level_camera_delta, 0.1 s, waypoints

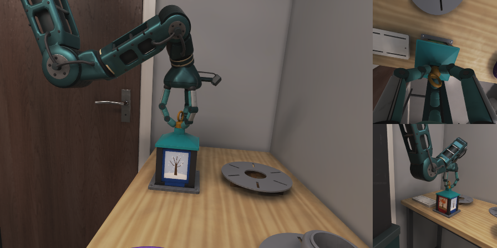R -9 105 560, 0 100 -1, -38 -1 -92, 20, tips 0 -18 151, 16 9 151, -16 9 151. Base. Camera 275, 1 19 98, 100 -7 0

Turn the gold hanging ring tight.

R499498500501551500485t500512494i485491492m515491492 B500500500
